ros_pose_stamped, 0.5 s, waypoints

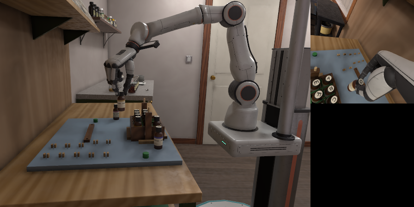R 645 29 211, 1 0 -100, 79 61 1, 7, tips 21 45 176, 23 84 178, 9 62 94, -14 58 84, -30 58 75. Base. Camera 626 1004 365, -13 -97 -21, -99 13 2
pose: {position: {x: 0.6452, y: 0.0292, z: 0.2113}, orientation: {x: 0.441, y: 0.897, z: 0.001, w: 0.005}}
gripper: {position: 0.0067}
thumb: {thumb_x: 0.0213, thumb_y: 0.0448, thumb_z: 0.1763}
index: {index_x: 0.0226, index_y: 0.0837, index_z: 0.1779}
middle: {middle_x: 0.0094, middle_y: 0.0618, middle_z: 0.0941}
ring: {ring_x: -0.0136, ring_y: 0.0578, ring_z: 0.0837}
little: {little_x: -0.0303, little_y: 0.0579, little_z: 0.0754}
base: {forward: 0.0000, left: 0.0000, turn_left: 0.000}

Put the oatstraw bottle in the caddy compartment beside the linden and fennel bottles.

pose: {position: {x: 0.5183, y: 0.0555, z: 0.2344}, orientation: {x: 0.440, y: 0.898, z: -0.002, w: 0.000}}
gripper: {position: 0.0000}
thumb: {thumb_x: 0.0231, thumb_y: 0.0619, thumb_z: 0.1715}
index: {index_x: 0.0252, index_y: 0.0672, index_z: 0.1721}
middle: {middle_x: 0.0094, middle_y: 0.0633, middle_z: 0.0896}
ring: {ring_x: -0.0145, ring_y: 0.0597, ring_z: 0.0793}
little: {little_x: -0.0302, little_y: 0.0588, little_z: 0.0728}
base: {forward: -0.0001, left: 0.0001, turn_left: 0.000}
